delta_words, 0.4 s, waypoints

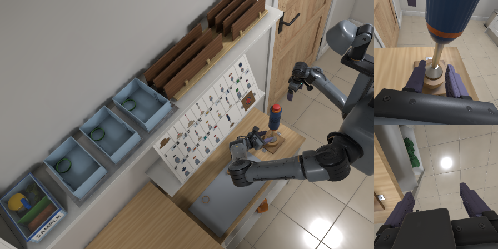R 386 1571 1103, 0 100 0, 68 0 73, 94. L 192 1576 833, 73 50 47, 54 1 -84, 40. Base. Camera 1694, -14 85 51, 99 16 0

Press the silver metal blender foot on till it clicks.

R left 1 L left 60 up 40 near 40 tipnear 1 open 40 B500500500
